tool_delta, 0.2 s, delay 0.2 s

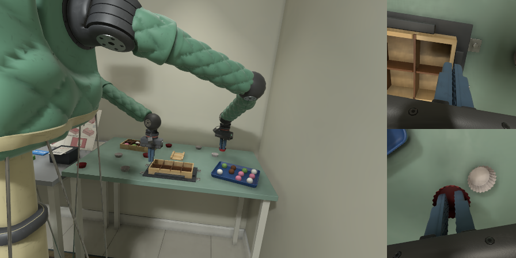R 235 464 1322, 1 100 1, -78 0 63, 11. L -190 467 1053, 0 100 -3, -99 1 16, 2. Base. Camera 541, 2 26 97, 100 -9 0

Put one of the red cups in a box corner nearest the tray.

R605509502500501500501 L519603504500499509504 B500500500
